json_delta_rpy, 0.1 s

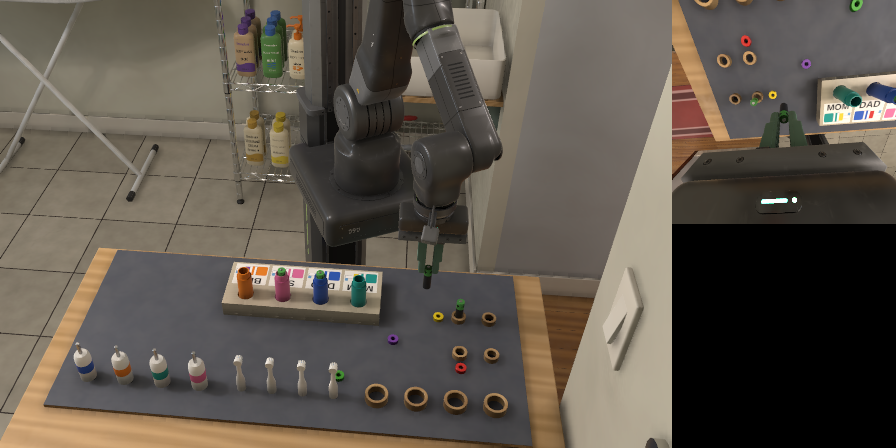R 464 -44 143, 0 1 -100, -43 -90 0, 12. Base. Camera 1273 -495 1026, -72 25 -65, 33 94 0

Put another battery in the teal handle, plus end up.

{"arm": {"position": {"x": -9.5, "y": -20.0, "z": 5.7}, "grip": 0.00}}
